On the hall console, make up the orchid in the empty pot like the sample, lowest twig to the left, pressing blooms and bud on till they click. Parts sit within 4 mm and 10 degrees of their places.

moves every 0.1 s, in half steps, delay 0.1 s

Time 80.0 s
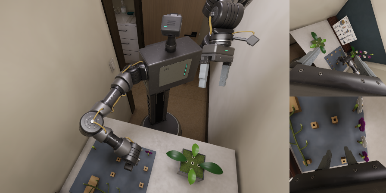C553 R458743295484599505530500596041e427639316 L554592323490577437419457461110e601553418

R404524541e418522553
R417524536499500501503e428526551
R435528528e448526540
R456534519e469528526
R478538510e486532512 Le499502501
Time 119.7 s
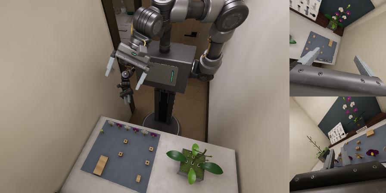C553 R453723398517496401411542483020e483707512 L474593334452577458412457522110e571555376

B483500501
B473500501
B464500501
B454500500
L503496508 B447500500
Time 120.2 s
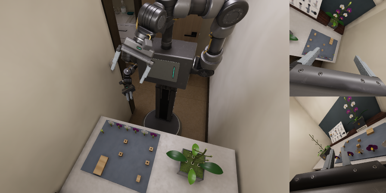C553 R458723412517496402411542483020e488707527 L480593347452577458412457522110e576555391

B441500500
B437500501
B433500501
B430500500
B429500500
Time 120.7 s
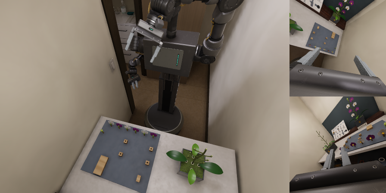C553 R469723441517496402411542483020e496707552 L490593376452577458412457522110e585555416

B429500500
B432500501
B436500501
B440500500
B446500500
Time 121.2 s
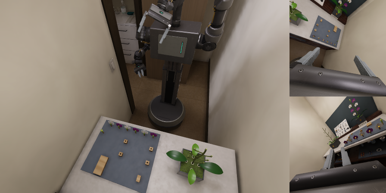C553 R482723478517496402411542483020e510707592 L504593414452577457412457522110e600555457

B453500500
B460500500
B469500500
B479500500
B488500500
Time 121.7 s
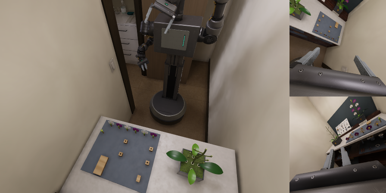C553 R488723496517495402411542482020e516707608 L510593432452577457412457522110e605555473

B496500502
B500500508
B501500518
B500500528
R503498500 B500500536
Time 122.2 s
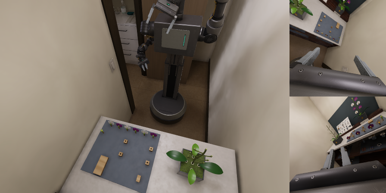C553 R490723494520496402412542480020e515707610 L513593430454577456411457519110e608555477

L504498504 B500500543
B500500552
L501500496 B500500559
B500500566
B500500571
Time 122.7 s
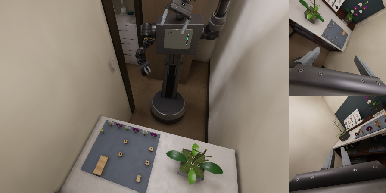C553 R499723482538496408417542464020e504708601 L534593423462577448410457502110e617555485

B500500576
R501500501 L503500503 B500500580
B500500582
B500500583
R500500500500498500500 B500500585
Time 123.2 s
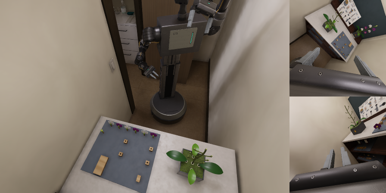C553 R517723466563496422430542442020e489708582 L568593420479577440413457477110e630555502

B500500584
B500500583
B500500580
B500500577
B500500572
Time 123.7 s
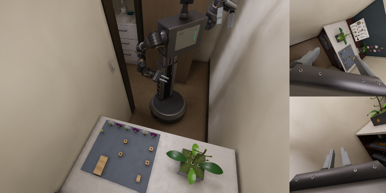C553 R541723456584496445452542423020e478708557 L603593427498577436424457451110e638555524

B500500567
B500500560
B500500553
B500500545
L499500499 B500500537
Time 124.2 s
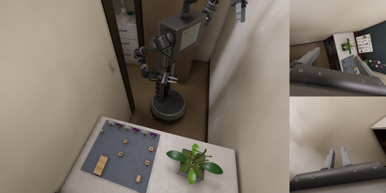C553 R560723453594496466470542414020e476708536 L627593439512577437437457435110e638555542

R500500500500502500500 B500500530
B500500520
R497500500 B500500511
L497500500
hold
